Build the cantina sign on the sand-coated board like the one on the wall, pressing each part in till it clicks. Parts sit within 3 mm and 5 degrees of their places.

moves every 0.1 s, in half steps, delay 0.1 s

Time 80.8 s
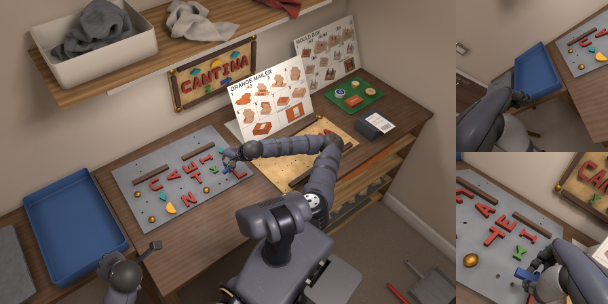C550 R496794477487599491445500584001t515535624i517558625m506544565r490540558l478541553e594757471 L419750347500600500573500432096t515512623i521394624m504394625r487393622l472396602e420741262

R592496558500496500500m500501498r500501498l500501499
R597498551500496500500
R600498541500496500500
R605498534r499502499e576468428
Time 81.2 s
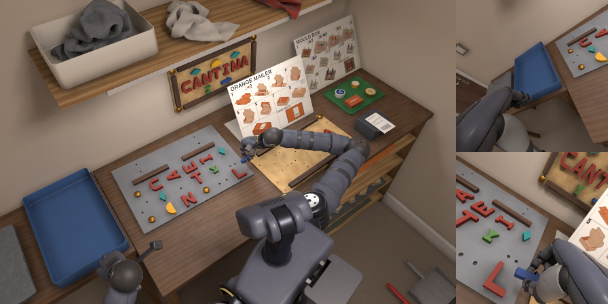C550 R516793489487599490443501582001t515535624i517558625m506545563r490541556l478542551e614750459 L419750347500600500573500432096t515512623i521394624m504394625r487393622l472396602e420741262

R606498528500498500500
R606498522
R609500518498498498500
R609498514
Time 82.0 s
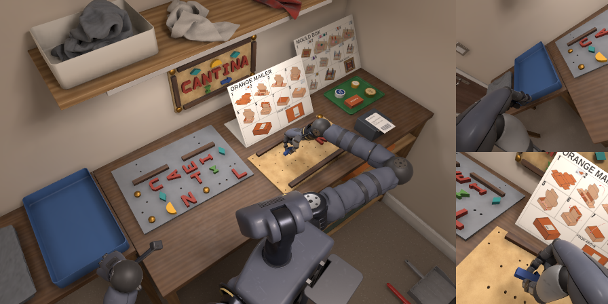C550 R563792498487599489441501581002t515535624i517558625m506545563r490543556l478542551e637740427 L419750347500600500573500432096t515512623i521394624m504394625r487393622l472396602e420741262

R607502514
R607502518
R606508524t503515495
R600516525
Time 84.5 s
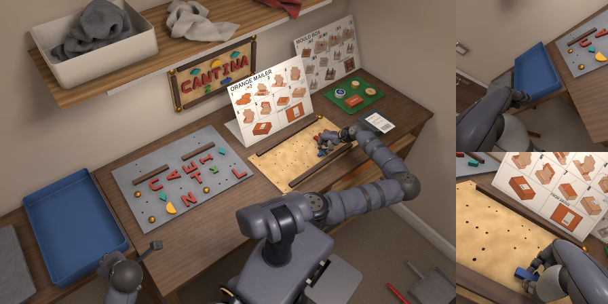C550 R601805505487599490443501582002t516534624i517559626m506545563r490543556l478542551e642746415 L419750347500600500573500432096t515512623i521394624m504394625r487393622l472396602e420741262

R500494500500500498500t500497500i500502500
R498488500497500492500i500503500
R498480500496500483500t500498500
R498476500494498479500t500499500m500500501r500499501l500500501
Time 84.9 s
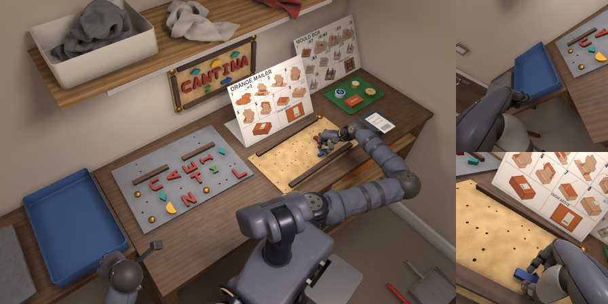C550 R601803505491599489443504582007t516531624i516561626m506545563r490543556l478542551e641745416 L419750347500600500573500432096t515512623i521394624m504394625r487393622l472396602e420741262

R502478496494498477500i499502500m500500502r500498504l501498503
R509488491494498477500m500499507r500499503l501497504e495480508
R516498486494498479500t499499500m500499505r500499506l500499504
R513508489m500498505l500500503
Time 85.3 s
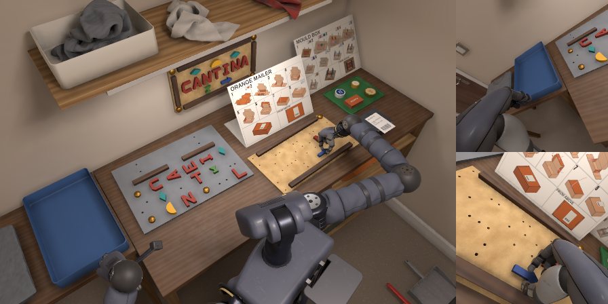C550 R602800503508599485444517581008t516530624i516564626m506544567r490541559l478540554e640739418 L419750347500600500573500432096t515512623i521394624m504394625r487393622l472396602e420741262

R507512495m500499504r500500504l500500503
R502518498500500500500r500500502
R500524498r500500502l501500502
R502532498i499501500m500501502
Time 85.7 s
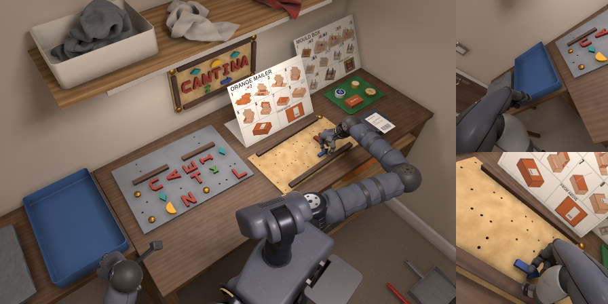C550 R604802502511598485444519581007t515530624i516562625m506542572r490541564l478540558e640738418 L419750347500600500573500432096t515512623i521394624m504394625r487393622l472396602e420741262

R502538496l501500501
R505538494i499505501r500499501
Ri498508502
Ri498511503
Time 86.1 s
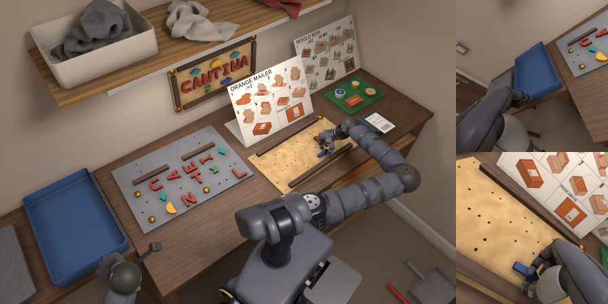C550 R603803503510599487444517581005t515530624i516556622m506543574r490540565l479540559e640739418 L419750347500600500573500432096t515512623i521394624m504394625r487393622l472396602e420741262

Ri498513504
Ri497515505
Rt500495500i497523505
R509518495i497525505
R509504495t500495500i497528505m500500501
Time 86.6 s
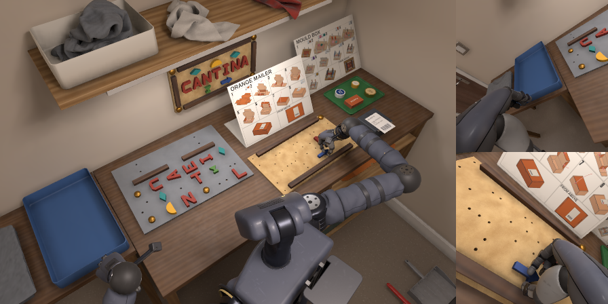C550 R603803503510599486444517581006t515529624i516556622m506543574r490540566l479539559e640739418 L419750347500600500573500432096t515512623i521394624m504394625r487393622l472396602e420741262

R506492499i497527504
R502478504i497526502
R486466502498496500500i498515500
R468458495500490500500i500494499
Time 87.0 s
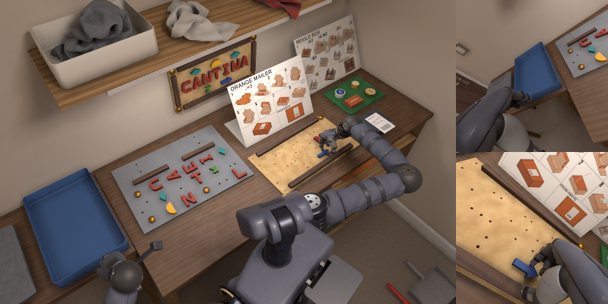C550 R604800502511598484444519581024t515524624i514583627m507543574r490540566l479539559e640738417 L420750348500600500573500432096t515512623i521394624m504394625r487393622l472396602e420741262

R437466487502478502500i501485499
R407480484502466504500i501485499
R393494482499462506500i501491499
R391500482499462506500
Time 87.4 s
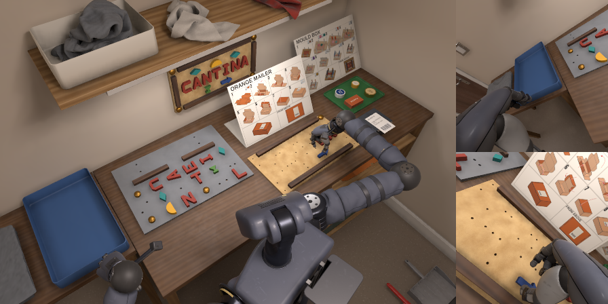C550 R591793500512598487432518571019t515524624i514574626m507543574r490540566l479539559e639738420 L419749347500600500573500432096t515512623i521394624m504394625r487393622l472396602e420741262

R391500482501462506500
R394500480501462506500
R392500480501462506500
R391500482501462506500
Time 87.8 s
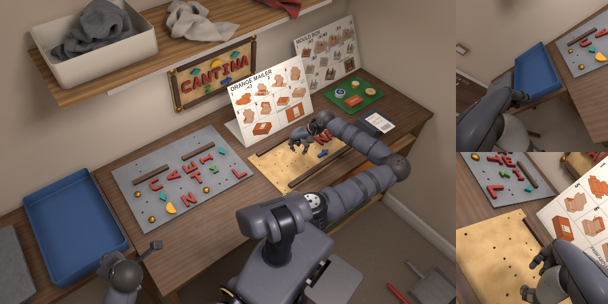C550 R568793496511599490414515549017t515524624i515570625m507543574r490540566l479539559e635740431 L419750347500600500573500432096t515512623i521394624m504394625r487393622l472396602e420741262

R391502482499462506500
R392500480499462506500
R394500480501462506500
R393500482501462506500
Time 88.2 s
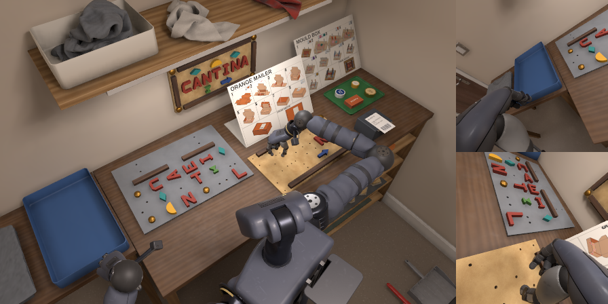C550 R544793492510599493403511523017t515524624i515570625m507543574r490540566l479539559e627744445 L419750348500600500573500432096t515512623i521394624m504394625r487393622l472396602e420741262

R393500482501462506500
R391500482501462506500
R391500482501462506500
R391500482501462506500e411520559
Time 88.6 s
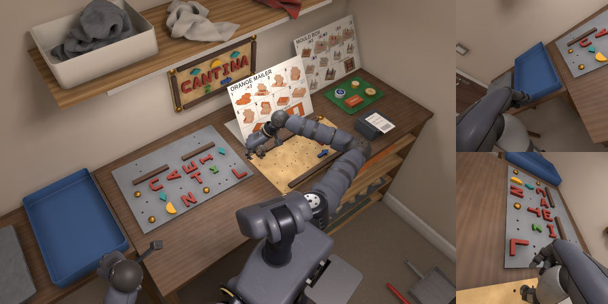C550 R521793488507600497400507494017t515524624i515570625m507543574r490540566l479539559e612750460 L419750348500600500573500432096t515512623i521394624m504394625r487393622l472396602e420741262

R393500482501462506500e408516550
R394500480501462506500e398516545
R394504480501462506500e393516539
R399508483501464506500
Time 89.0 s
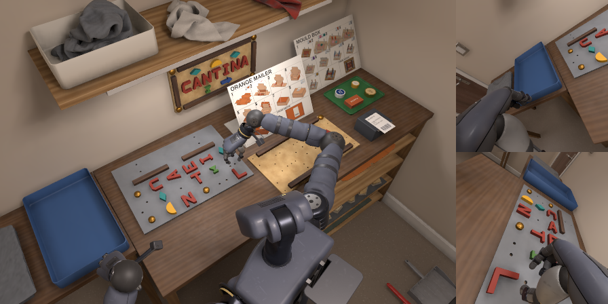C550 R497793485503600499406503466017t515524624i515570625m507543574r490540566l479539559e591755472 L419750347500600500573500432096t515512623i521394624m504394625r487393622l472396602e420741262

R425524488501474506500
R457536491502484504500
R482526496
R496508500500498500500
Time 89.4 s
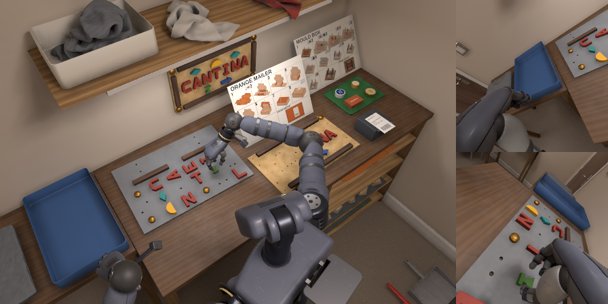C550 R480798482500600500415500447017t515524624i515570625m507543574r490540566l479539559e575758476 L419750347500600500573500432096t515512623i521394624m504394625r487393622l472396602e420741262

hold
hold
R502510500500502500500
R502520502500504500500
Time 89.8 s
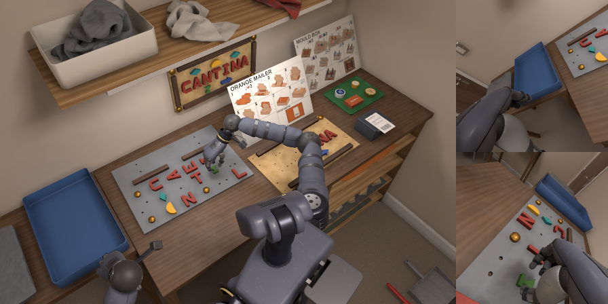C550 R480799482500600500416500446017t515524624i515570625m507543574r490540566l479539559e574759476 L419750347500600500573500432096t515512623i521394624m504394625r487393622l472396602e420741262

R502524502
R502524500
R500522498
R500514500
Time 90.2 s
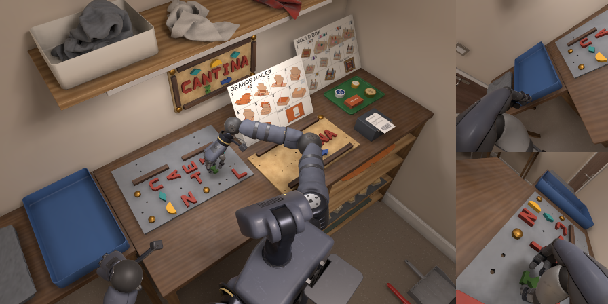C550 R480804482500600500415500448017t515524624i515570625m507543574r490540566l479539559e574760476 L419750348500600500573500432096t515512623i521394624m504394625r487393622l472396602e420741262

R500506500
hold
hold
Rt500503500i500496500
R500500500i500495500
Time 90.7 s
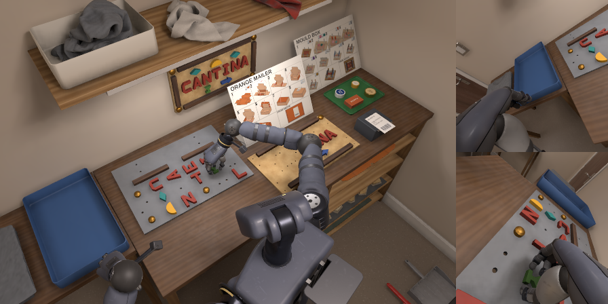C550 R480806482500600500415500448017t515524624i515570625m507543574r490540566l479539559e574761476 L419750347500600500573500432096t515512623i521394624m504394625r487393622l472396602e420741262

Rt500504500i500495500
Rt500504500i500495500
Rt500504500i500495500
Rt501500500i500499500
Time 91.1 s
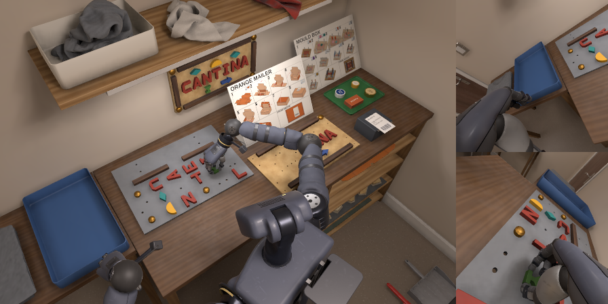C550 R480806482500600500415500448011t515528624i515565625m507543574r490540566l479539559e574761476 L419750347500600500573500432096t515512623i521394624m504394625r487393622l472396602e420741262

Rt501506498i501494498m500500499r500500499
Rt501512497i502488496m500500497r500500497l500500497
Rt501516495i503485495
R500492500t501515496m500500497r500500497
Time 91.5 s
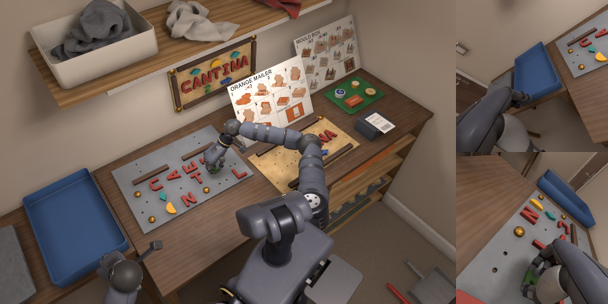C550 R480806482500600500415500448010t515529624i515563625m507543573r490540565l479540558e574761476 L419750347500600500573500432096t515512623i521394624m504394625r487393622l472396602e420741262

R500480500t501515496m500500497r500500497l501501498
R504466500i502485495m500500497l501501498
R514456500m500500497r500500497l501501498
R544452501
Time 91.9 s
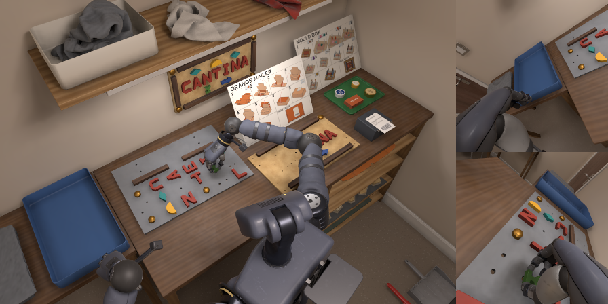C550 R480802482500600500415500448009t515529624i516563625m507543570r490540561l479540555e575760476 L419750348500600500573500432096t515512623i521394624m504394625r487393622l472396602e420741262

R574458502m500500497r500501497l500500498
R594474504500498500500e581478481
R600488505m500500497r500501498l500500498e585482473
R602496505498496500500e586484467
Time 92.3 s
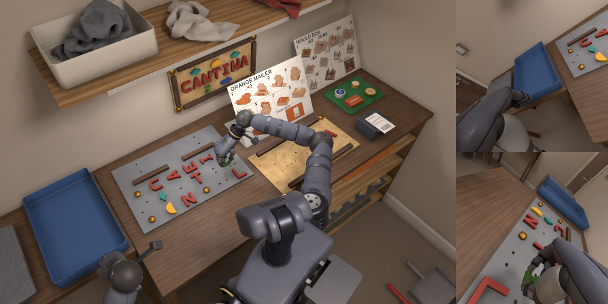C550 R494793482500600501415500447009t515529624i516563625m507544566r490541558l479541553e587756473 L419750347500600500573500432096t515512623i521394624m504394625r487393622l472396602e420741262

R602502505m500501498r500501499l500501499
R602500505
R602500505500498498500
R602500505500496498500t502515496m500501499r499501499
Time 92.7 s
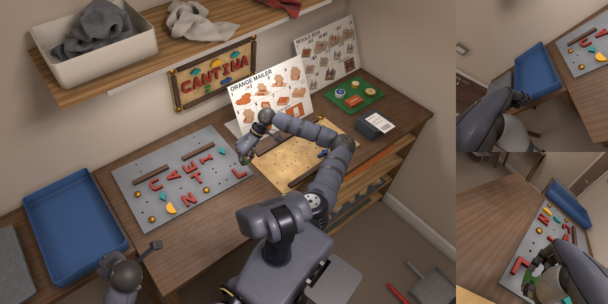C550 R516793483500600500416500446009t515529624i516563625m507544564r490541557l478541551e605752465 L419750348500600500573500432096t515512623i521394624m504394625r487393622l472396602e420741262

R602500505
R602500505500498500500
R602500505500498500500
R602500505500496498500
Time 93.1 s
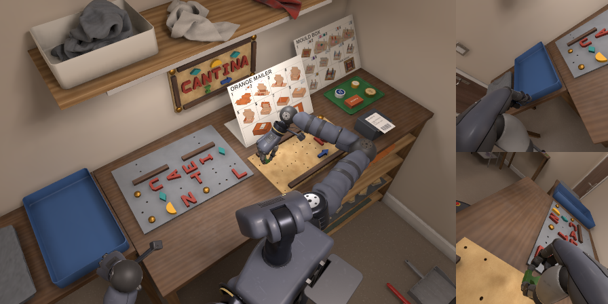C550 R538793484500600501417500444010t516530624i516563625m507545563r490542556l478542551e619747454 L419750348500600500573500432096t515512623i521394624m504394625r487393622l472396602e420741262

R600500505
R600500505498498498500
R602502505498498498500e531490455
R600508505500496500500e529494455
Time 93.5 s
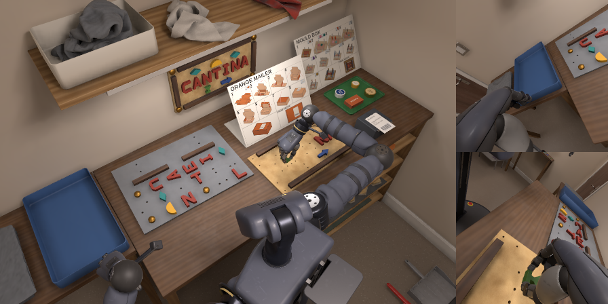C550 R560793485500600501418501443010t516530624i516563625m507545563r489542556l478542551e629743443 L419750347500600500573500432096t515512623i521394624m504394625r487393622l472396602e420741262

R594514504
R570524504
R542530503
R518520502
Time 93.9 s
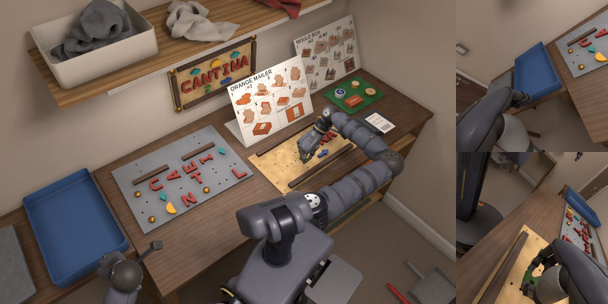C550 R580796486500600501419500441010t516530624i516563625m507545563r489542556l478542551e633741435 L419750347500600500573500432096t515512623i521394624m504394625r487393622l472396602e420741262

R504508500
hold
hold
R498508498500504498500
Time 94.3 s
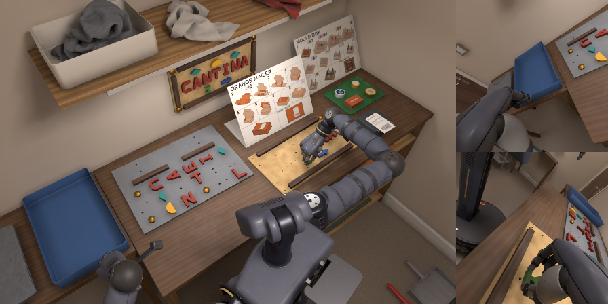C550 R582799486500600501419500441010t516530624i516563625m507545563r489542556l478542551e634741434 L419750347500600500573500432096t515512623i521394624m504394625r487393622l472396602e420741262

R496516496500506498500
R498518496
R498516500500502500500
R496514502
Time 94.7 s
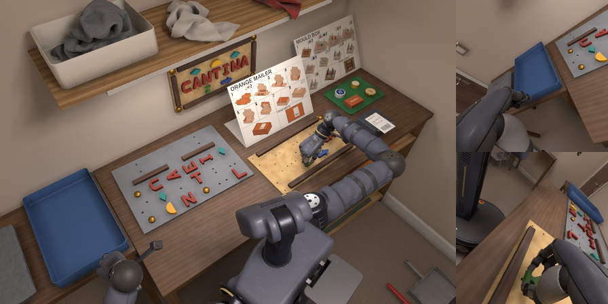C550 R582802486501600501417501444010t516530624i516563625m507545563r489542556l478542551e634741434 L419750347500600500573500432096t515512623i521394624m504394625r487393622l472396602e420741262

R494512501
R498512500
R500510498
R500508500
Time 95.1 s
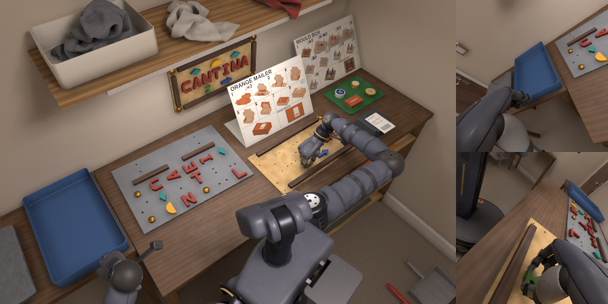C550 R581804486501600501417501444010t516529624i516563625m507545563r489542556l478542551e633741435 L419750347500600500573500432096t515512623i521394624m504394625r487393622l472396602e420741262

hold
R500500500
hold
Rt502512497i501489497
